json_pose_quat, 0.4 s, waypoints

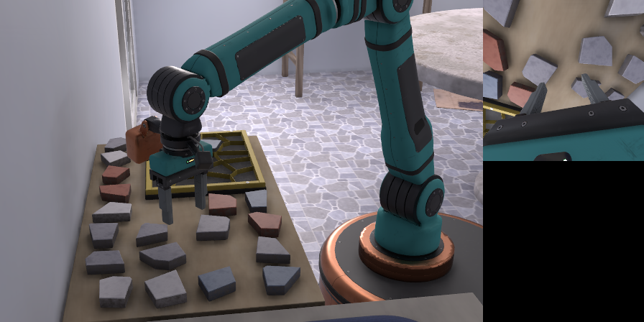R 637 481 864, 0 -1 -100, 72 69 -1, 68. Camera 548 1505 1423, -2 -91 -41, -100 2 -1
{"arm": {"position": [0.637, 0.481, 0.864], "rotation": [0.001, 0.393, 0.919, -0.005], "gripper": 0.068}}

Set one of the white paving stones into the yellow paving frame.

{"arm": {"position": [0.656, 0.657, 0.857], "rotation": [-0.001, 0.526, 0.851, 0.000]}}
